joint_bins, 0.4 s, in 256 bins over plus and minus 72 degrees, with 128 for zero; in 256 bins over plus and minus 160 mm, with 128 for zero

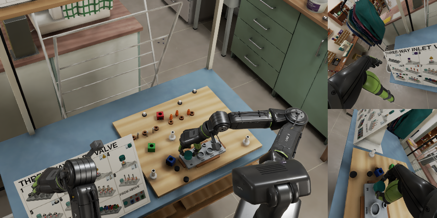R joints 113 100 -111 133 80 -57 13, 357 -333 72, 2 1 -100, 92 39 2, 18, tips 16 22 124, 16 64 125, 6 45 62, -11 42 56, -22 42 51. L joints 117 29 -74 72 78 -97 41, 566 163 371, 0 0 -100, -100 0 0, 96, tips 15 12 123, 21 -106 124, 4 -106 125, -13 -107 122, -28 -104 102. Torso joints 389. Base. Camera 112 527 1287, 26 -63 -73, -91 -42 3

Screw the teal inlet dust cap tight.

126 127 129 134 112 122 156 9 128 128 128 128 128 128 128 128 128 128 128 128 128 128 128 128 128 128 128 128 128 128 255 128 128 128 128 128 128 128 128 128 128 128 128 128 128 128 128 128 128 128
